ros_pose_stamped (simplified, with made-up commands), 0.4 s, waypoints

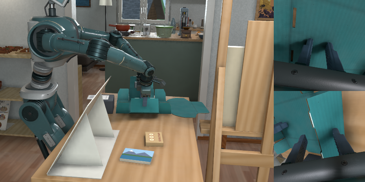R 513 -138 94, -1 45 -89, 0 -89 -45, 55. L 511 82 17, 0 -16 -99, 0 -99 16, 28. Base. Camera 414 -1687 590, 4 96 -28, 100 -3 2
right_pose: {position: {x: 0.5125, y: -0.1377, z: 0.0938}, orientation: {x: -0.972, y: 0.000, z: 0.004, w: 0.234}}
right_gripper: {position: 0.0548}
left_pose: {position: {x: 0.5110, y: 0.0818, z: 0.0173}, orientation: {x: 0.997, y: 0.002, z: 0.002, w: 0.082}}
left_gripper: {position: 0.0280}
base: {forward: 0.0000, left: 0.0000, turn_left: 0.000}

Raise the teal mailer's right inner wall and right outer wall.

right_pose: {position: {x: 0.5138, y: -0.0769, z: 0.1163}, orientation: {x: -0.955, y: 0.000, z: 0.005, w: 0.297}}
right_gripper: {position: 0.0545}
left_pose: {position: {x: 0.5108, y: 0.0820, z: 0.0050}, orientation: {x: 0.996, y: 0.001, z: 0.002, w: 0.088}}
